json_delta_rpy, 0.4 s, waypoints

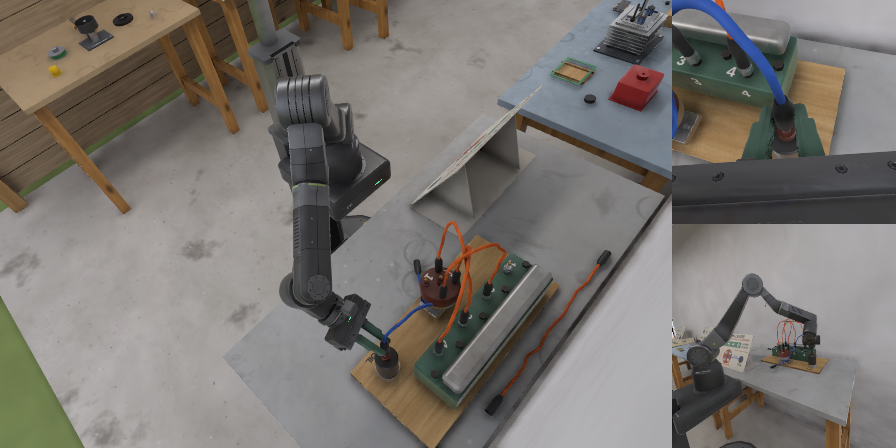R 599 -368 1036, 71 28 -64, 37 -93 0, 19. Base. Camera 873 -585 1976, -50 32 -80, 68 72 -14

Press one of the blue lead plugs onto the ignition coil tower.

{"arm": {"position": {"x": -0.7, "y": 0.5, "z": -21.4}, "rotation": {"roll": 0.6, "pitch": 0.0, "yaw": 0.5}, "grip": 0.00}, "base": {"forward": 0.1, "left": 0.2, "turn_left": 0.0}}
